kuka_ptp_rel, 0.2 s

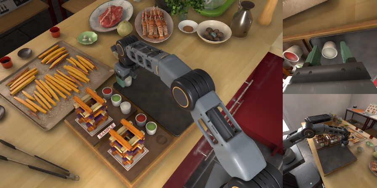R joints 25 58 51 2 66 -11, 637 -257 78, 10 -1 -100, -24 -97 -1, 58. Torso joints 535. Camera 196 384 930, 31 -54 -78, -87 -49 -1

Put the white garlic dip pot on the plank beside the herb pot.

PTP_REL {A1 -0.01, A2 0.24, A3 0.02, A4 0.00, A5 -0.25, A6 0.00}
GRIP(35.7)
